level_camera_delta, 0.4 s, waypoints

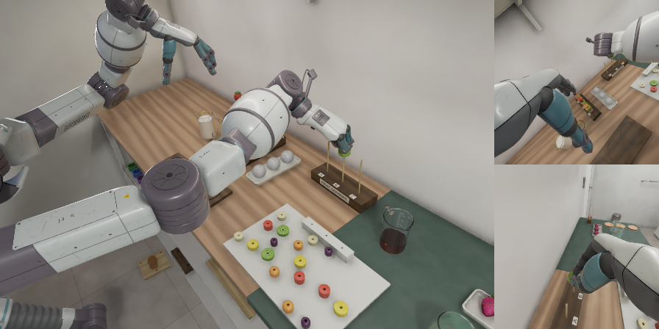R 225 573 813, 40 88 25, 54 0 -84, 0, tips 22 45 153, 25 68 154, 8 54 91. L -215 357 955, 0 100 0, -95 0 -32, 119, tips 22 14 152, 30 -130 154, 6 -130 154. Base. Camera 756, -7 60 80, 99 11 0

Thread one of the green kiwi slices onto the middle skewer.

R501509500500499501500t500500500i500500500m500500495 L502501501500500500500 B500500500
